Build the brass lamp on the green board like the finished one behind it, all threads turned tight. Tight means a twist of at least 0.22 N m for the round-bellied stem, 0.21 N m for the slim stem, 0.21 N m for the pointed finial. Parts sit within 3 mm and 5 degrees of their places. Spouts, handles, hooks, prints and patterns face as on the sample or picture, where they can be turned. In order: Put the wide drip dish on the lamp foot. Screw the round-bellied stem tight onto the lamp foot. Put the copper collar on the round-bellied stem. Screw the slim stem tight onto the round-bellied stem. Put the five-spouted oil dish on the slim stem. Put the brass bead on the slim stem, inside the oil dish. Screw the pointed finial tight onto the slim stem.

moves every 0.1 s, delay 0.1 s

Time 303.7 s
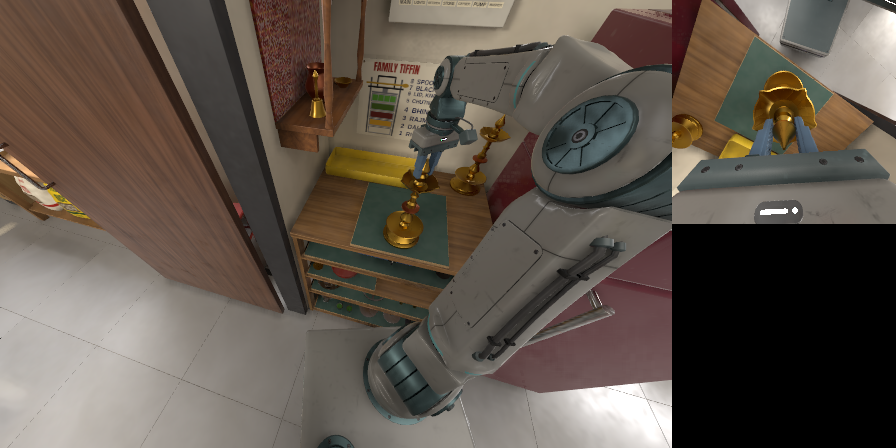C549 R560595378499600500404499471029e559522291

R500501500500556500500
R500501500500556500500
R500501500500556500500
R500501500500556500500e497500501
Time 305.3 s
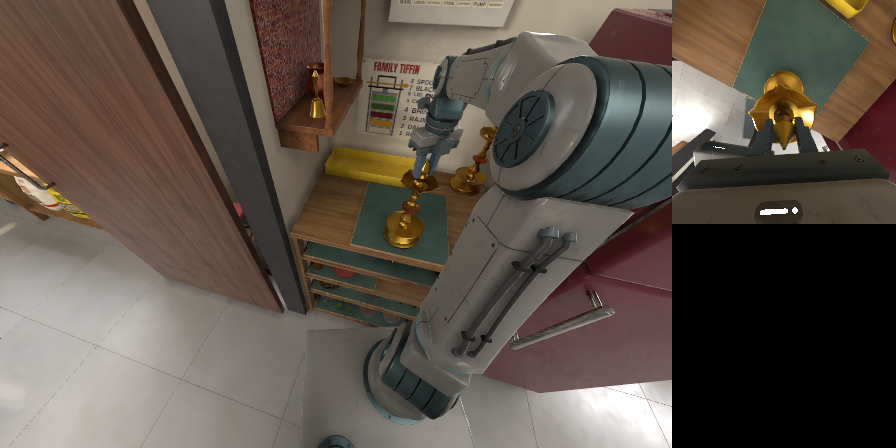C549 R560595378500600500595500531029e549520292

R500500500500499500515
hold
hold
R500500500
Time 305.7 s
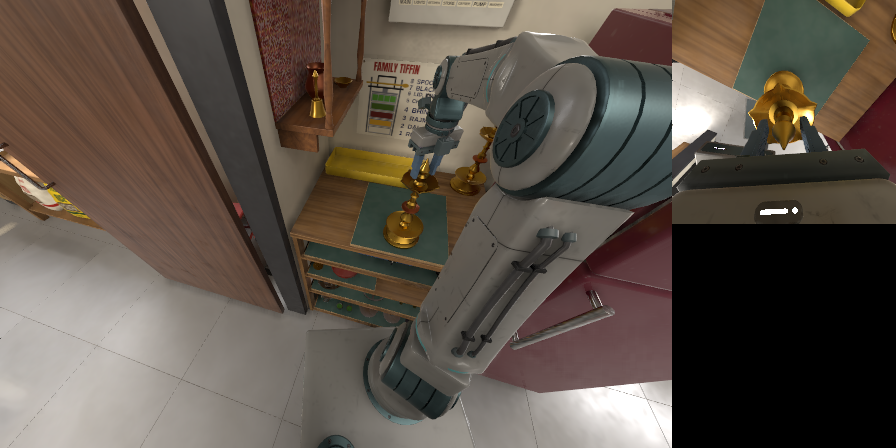C549 R560595378500600500595500531044e549520292

R500500500500496500500
R500500500500477500500e505501499
R500500500500456500500
R501500500500446500500
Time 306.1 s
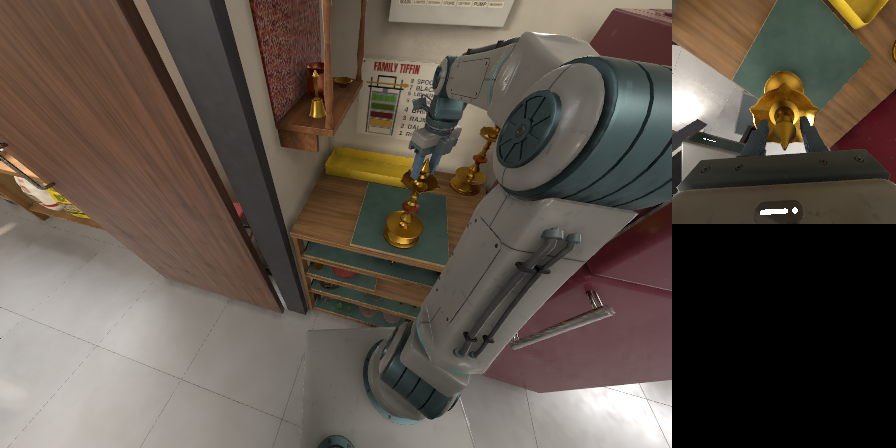C549 R560595378500600500585500552044e550520292

R500500500500444500500
R500500500500444500500
R500500500500444500500
R500500500500444500500e508501500
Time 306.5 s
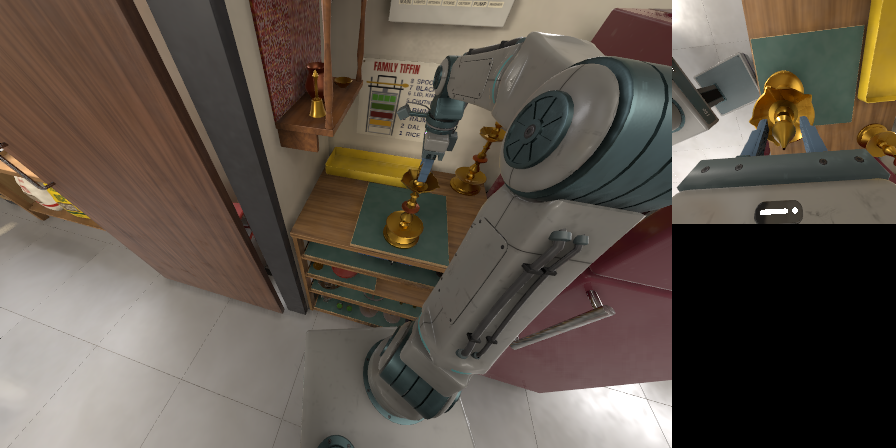C549 R560595378499600500519500598044e551520291

R499500500500443500500
R501500500500444500500
R500500500500444500500
R500500500500444500500
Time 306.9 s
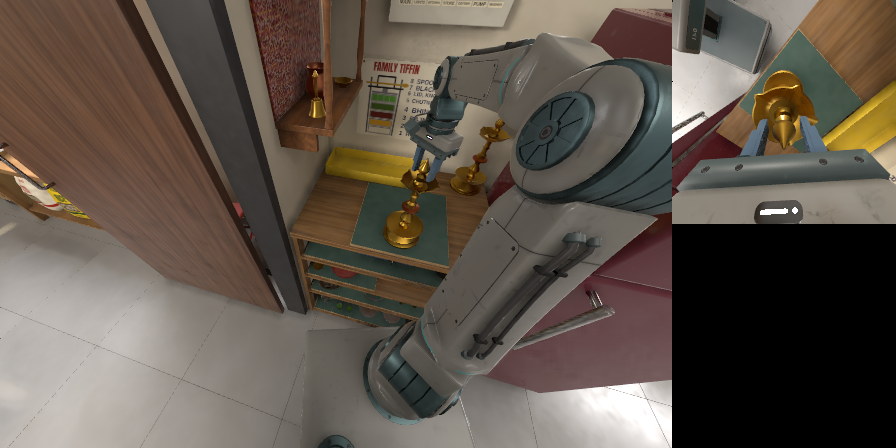C549 R560595378499600500439499579044e554521291

R500500500500444500500e509501500
R500500500500444499500
R501500500500444499500
R500500499500444500500e511503500
